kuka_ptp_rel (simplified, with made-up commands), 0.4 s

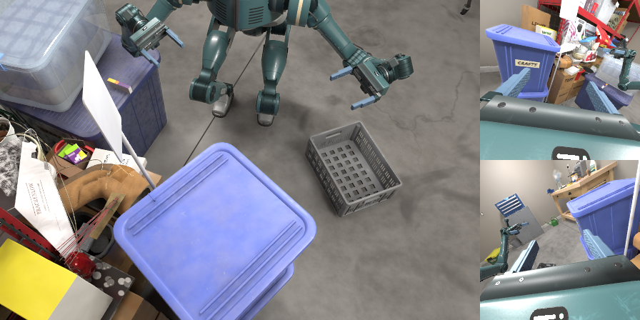R joints 33 35 2 127 -96 66 2, 454 -147 869, 55 83 -7, 81 -55 -20, 88. L joints 13 48 36 99 -64 82 -41, 438 402 826, 61 -79 -7, -79 -61 5, 110. Torso joints 56. Camera 1244 249 1703, -49 -10 -87, -22 97 1

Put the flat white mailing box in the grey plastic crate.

R: PTP_REL {A1 -6.16, A2 0.12, A3 1.72, A4 -1.71, A5 -7.26, A6 -2.39, A7 8.57}
R: GRIP(57.8)
